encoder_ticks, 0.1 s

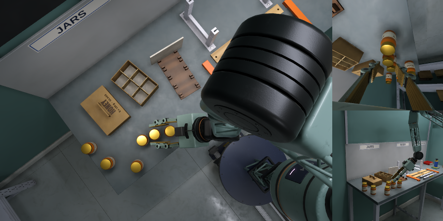R joints -22 57 139 -29 -56 -10, 602 380 107, 36 58 -73, -85 53 1, 62. Torso joints 323. Camera 577 350 1104, 8 -6 -99, -61 -80 0
1797,2695,3626,1718,1407,1932,62,323

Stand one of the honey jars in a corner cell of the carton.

1795,2706,3618,1718,1404,1928,34,323
